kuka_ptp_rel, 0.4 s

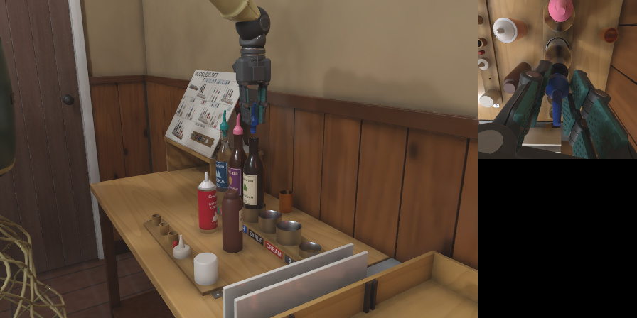R joints 138 30 19 94 -43 -56 -60, 793 -333 320, 0 0 -100, 99 -12 0, 25. Torso joints 713. Camera 364 -1266 481, 37 89 -26, 92 -38 -1

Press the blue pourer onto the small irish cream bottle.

PTP_REL {A1 -0.51, A2 -0.11, A3 -0.06, A4 -0.13, A5 -0.06, A6 0.42, A7 -0.01}
GRIP(0.0)
